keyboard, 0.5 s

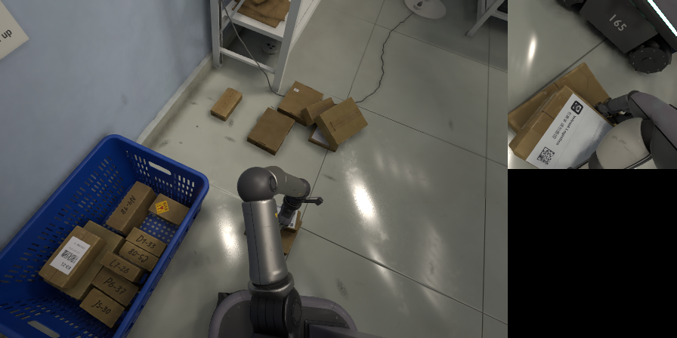R 220 977 287, 12 95 28, -41 30 -86, 81, tips 12 -11 103, 17 88 105, 3 90 105, -10 91 102. Base. Camera 1104, 9 89 45, 100 -10 0

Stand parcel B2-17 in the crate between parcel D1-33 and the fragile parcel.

> d4 r1 w10 index 0 1 0
